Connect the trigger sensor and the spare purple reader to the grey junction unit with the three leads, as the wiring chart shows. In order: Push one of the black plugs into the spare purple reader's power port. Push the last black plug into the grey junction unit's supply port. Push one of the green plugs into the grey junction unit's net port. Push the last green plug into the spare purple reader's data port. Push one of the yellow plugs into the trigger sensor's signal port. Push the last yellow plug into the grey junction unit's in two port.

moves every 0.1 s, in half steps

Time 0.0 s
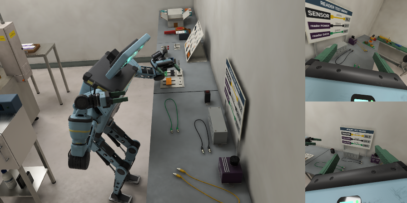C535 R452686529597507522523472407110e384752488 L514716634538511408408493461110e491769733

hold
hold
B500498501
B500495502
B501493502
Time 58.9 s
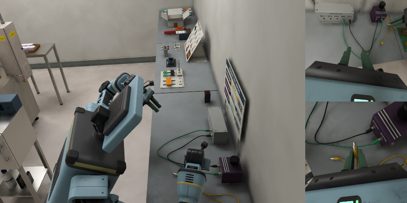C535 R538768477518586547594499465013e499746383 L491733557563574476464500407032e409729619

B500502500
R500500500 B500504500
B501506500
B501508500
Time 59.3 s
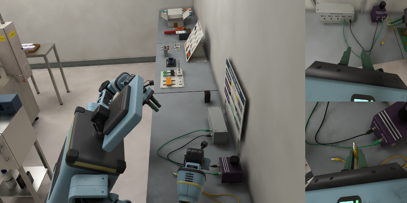C535 R538768478518586547594499465013e499746385 L490733559563574476464500407032e409729620

B501510500
B501511500
B501513500
B501515500
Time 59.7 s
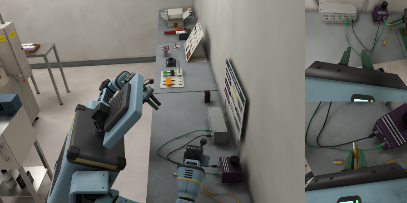C535 R537768483518586547594499465013e499746390 L490733564563574476464500407032e408729625

B502516500
B502517500
B502519500
B502521500
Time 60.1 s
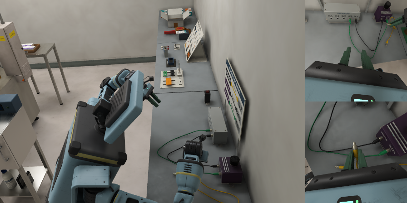C535 R537769491518586547594499465013e499746397 L490733571563574476464500407032e408729632

B502523500
B502524500
B503525500
B503526500
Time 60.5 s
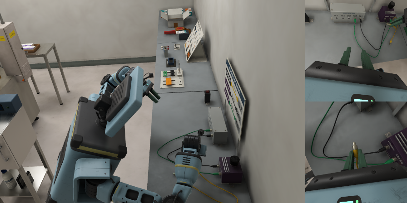C535 R537768501518586547594499465013e499746407 L490733581563574476464500407032e408729643

B503528500
B503529500
B503531500
B503532500
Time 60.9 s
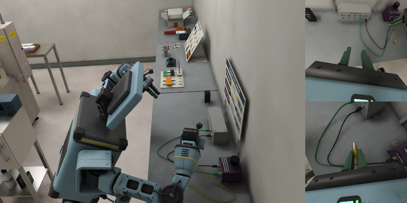C535 R537768514518586547594499465013e499746420 L490733594563574476464500407032e408729655

B503533500
B503533500
B503534500
B503536500
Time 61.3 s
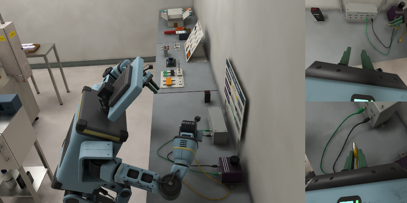C535 R537769528518586547594499465013e498746434 L489733608563574476464500407032e408729670

B504537500
B504537500
B504538500
B504539500
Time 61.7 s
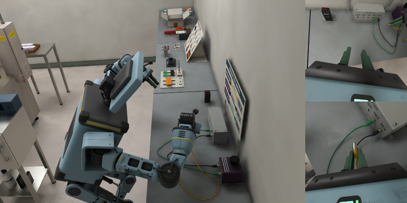C535 R536769544518586547594499465013e498746451 L489733625563574476464500407032e407729686

B504540500
B504540500
B504540500
B504540500
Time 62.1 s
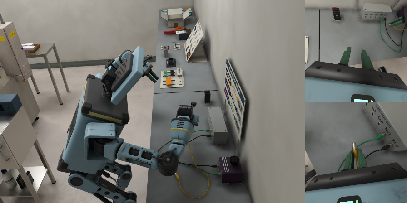C535 R536769562518586547594499465013e498746468 L489733642563574476464500407032e407729703

B504541500
B504541500
B504542500
B504542500
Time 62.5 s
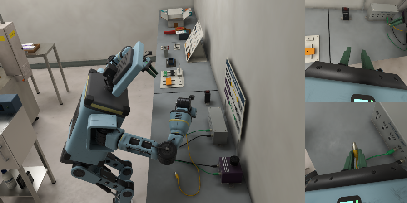C535 R536769579518586547594499465013e497746486 L488733660563574476464500407032e407729721

B504541500
B504541500
B504541500
B504541500
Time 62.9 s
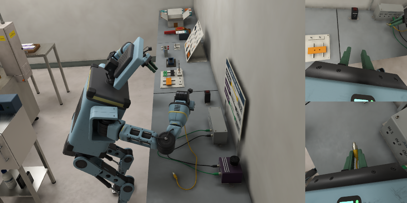C535 R535769597518586547594499465013e497746504 L488733678563574476464500407032e406729739

B504541500
B504541500
B504540500
B504539500
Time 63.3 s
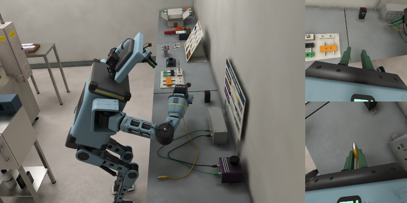C535 R535769615518586547594499465013e497746521 L488733695563574476464500407032e406729757

B503539500
B503539500
B504538500
B504537500
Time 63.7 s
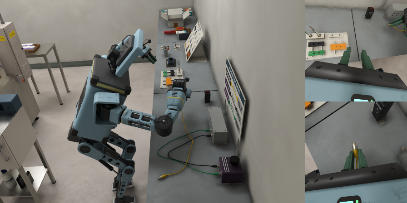C535 R534768632518586547594499465013e496746538 L487733712563574476464500407032e405729773

B504536500
B503535500
B503534500
B503533500
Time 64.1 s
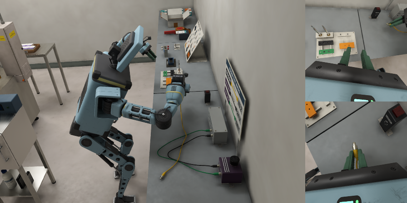C535 R534768647518586547594499465013e496746554 L487733727563574476464500407032e405729789

B503532500
B503530500
B503529500
B503528500
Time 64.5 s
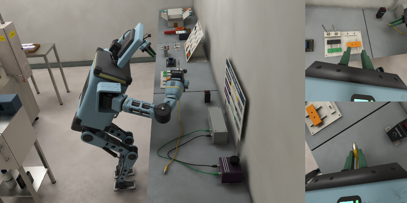C535 R534769660518586547594499465013e495746567 L487733741563574476464500407032e405729802

B503527500
B502526500
B502525500
B502523500
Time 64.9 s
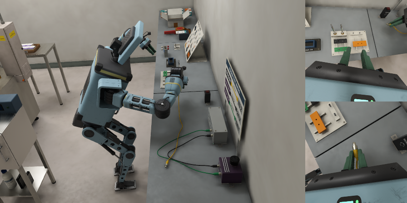C535 R533769672518586547594499465013e495746578 L486733752563574476464500407032e404729813

B502521501
B502519501
B502518500
B502517499
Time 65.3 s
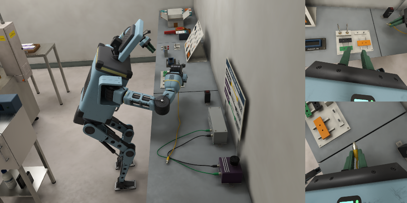C535 R533769681518586547594499465013e495746587 L486733761563574476464500407032e404729822

B502515500
B501513500
B501512500
B501510500
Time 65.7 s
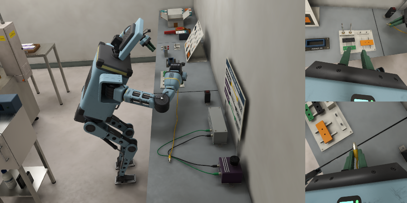C535 R533769686518586547594499465013e495746593 L486733767563574476464500407032e404729828

B501508500
B501507500
B500505500
B500503500
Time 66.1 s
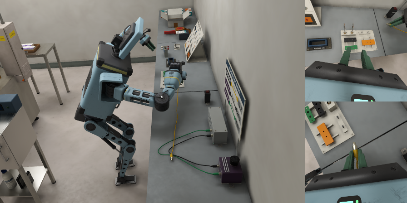C535 R533769690518586547594499465013e495746596 L486733770563574476464500407032e404729831

hold
hold
hold
hold
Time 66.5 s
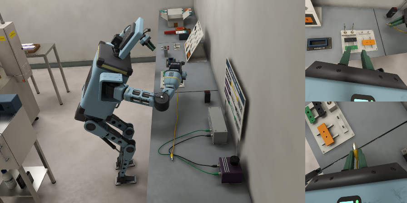C535 R533769690518586547594499465013e495746596 L486733770563574476464500407032e404729831

hold
R506502490500508500500
R513506480500518500500
R522508467500530500500
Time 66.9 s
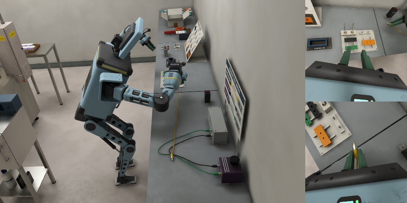C535 R535769687522586545590499457013e494746595 L486733770563574476464500407032e404729831

R528510457500540500500
R534512448500548500500
R537514445500552500500
R538516442500552500500
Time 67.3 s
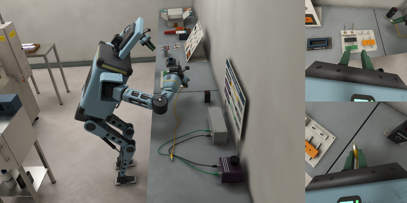C535 R542772676537586535569500428013e492746589 L486733770563574476464500407032e404729831

R538516440499552502500
R539516438501552502500
R539516438500554500500
R539520444500552500500
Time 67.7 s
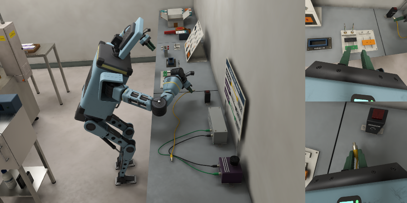C535 R551775662547587518536500407013e490747586 L486733770563574476464500407032e404729831

R538522455498550501500
R531524469500546500500
R526522483500540500500
R523520492500532500500
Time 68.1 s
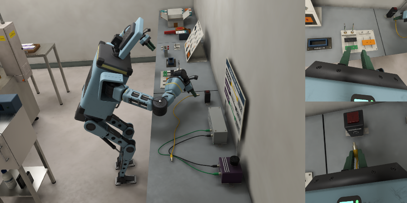C535 R557780656550587503505500400013e491749589 L486733770563574476464500407032e404729831

R520518497500524500500
R516512498500514500500
R514506498500506500500
R508502500500502500500
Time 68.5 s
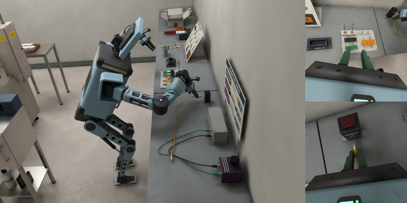C535 R561783656550587498495500400013e493750593 L486733770563574476464500407032e404729831

hold
R500498500
hold
hold
hold
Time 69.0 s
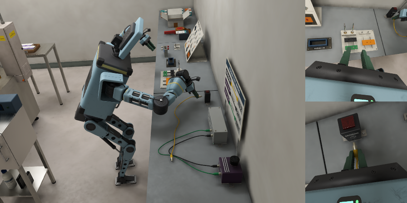C535 R561783656550587498495500400013e493750593 L486733770563574476464500407032e404729831

R506500498
R510502499
R515500500
R515500500
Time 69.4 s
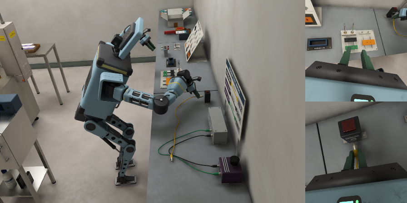C535 R563783656550587498495500400013e493750594 L486733770563574476464500407032e404729831

R514500498
R514500498
R514500498
R513500501
